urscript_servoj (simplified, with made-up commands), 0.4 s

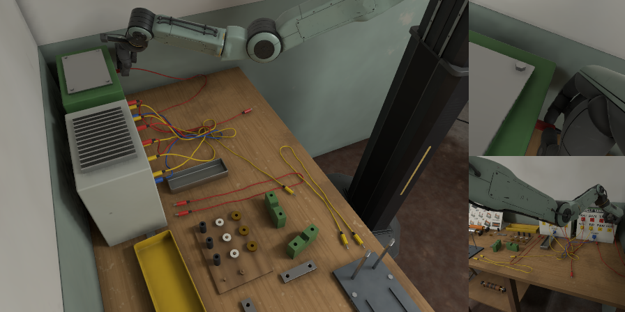R joints 10 55 49 -29 -75 74, 880 -224 162, 31 6 -95, 21 -98 0, 0, tips 19 44 128, 24 68 131, 8 54 76, -14 51 67. Torso joints 651. Base. Camera 647 813 827, -10 -66 -74, -99 15 -1
servoj([0.1761, 0.9646, 0.8544, -0.5016, -1.3050, 1.2955])
rq_move(255)
set_thumb([0.019, 0.044, 0.128])
set_index([0.024, 0.068, 0.131])
set_middle([0.008, 0.054, 0.076])
set_ring([-0.014, 0.051, 0.067])
set_torso([0.651])
set_base([0.000, 0.000, 0.0000])

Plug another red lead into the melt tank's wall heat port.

servoj([0.1770, 0.9591, 0.8737, -0.4981, -1.3196, 1.2848])
rq_move(254)
set_thumb([0.022, 0.055, 0.122])
set_index([0.027, 0.056, 0.124])
set_ring([-0.014, 0.051, 0.068])
